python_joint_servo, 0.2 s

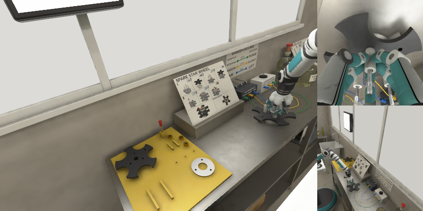R joints 52 42 93 -1 31 -34, 454 -508 905, 15 -20 -97, 94 -28 20, 19, tips 0 -17 147, 16 -5 147, 10 14 148, -10 14 147, -16 -5 147. Torso joints 701. Base. Camera 105 424 1489, 78 -39 -48, -52 -84 -16
arm.servo_j([0.908, 0.729, 1.621, -0.015, 0.541, -0.594])
arm.gripper.move(0.019)
arm.move_thumb(0.000, -0.017, 0.147)
arm.move_index(0.016, -0.005, 0.147)
arm.move_middle(0.010, 0.014, 0.148)
arm.move_ring(-0.010, 0.014, 0.147)
arm.move_little(-0.016, -0.005, 0.147)
torso.move(0.701)
base.move(0.000, 0.000, 0.000)

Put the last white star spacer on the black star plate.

arm.servo_j([0.909, 0.706, 1.625, -0.014, 0.559, -0.596])
arm.gripper.move(0.024)
arm.move_thumb(0.000, -0.022, 0.146)
arm.move_index(0.020, -0.007, 0.146)
arm.move_middle(0.013, 0.018, 0.147)
arm.move_ring(-0.013, 0.018, 0.146)
arm.move_little(-0.021, -0.006, 0.146)
